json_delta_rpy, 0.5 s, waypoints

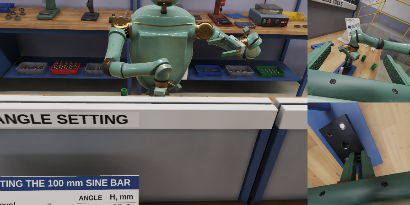R 505 -43 77, 0 0 -100, 96 -27 0, 12. L 423 225 351, 32 -94 -7, -93 -33 13, 110. Base. Camera 1631 -187 806, -84 8 -53, 7 100 4

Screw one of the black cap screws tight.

{"right": {"position": {"x": -0.2, "y": -0.5, "z": -0.5}, "rotation": {"roll": -0.2, "pitch": -0.1, "yaw": -32.4}, "grip": 0.00}, "left": {"position": {"x": 0.2, "y": -0.1, "z": -0.1}}}
